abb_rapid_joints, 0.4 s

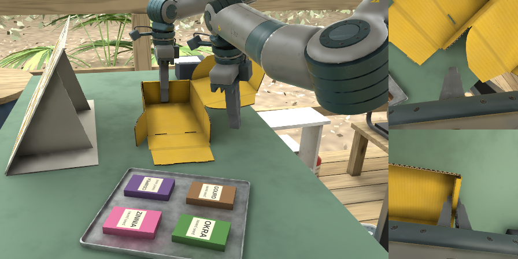R joints 65 13 -79 68 65 -85 36, 681 -52 25, 1 -1 -100, 31 -95 1, 9. L joints 47 49 -65 119 73 -88 47, 453 208 67, -12 -19 -97, -26 -94 22, 0. Torso joints 787. Base. Camera 440 1044 434, 12 -90 -42, -99 -14 1
T_ROB_R: MoveAbsJ [64.7,13.0,-79.0,68.5,64.8,-85.4,35.9], vmax, fine, tool0;
T_ROB_R: g_MoveTo 8.9;
T_ROB_L: MoveAbsJ [47.1,48.9,-64.6,119.3,73.4,-88.3,47.5], vmax, fine, tool0;
T_ROB_L: g_MoveTo 0.0;
Set_torso [787.0];
Set_base [0.0,0.0,0.0];

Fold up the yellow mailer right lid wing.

T_ROB_R: MoveAbsJ [64.1,12.7,-79.3,67.3,64.7,-84.7,35.1], vmax, fine, tool0;
T_ROB_R: g_MoveTo 4.2;
T_ROB_L: MoveAbsJ [41.6,51.0,-59.6,121.8,74.8,-81.9,79.8], vmax, fine, tool0;
Set_base [0.0,0.1,0.0];
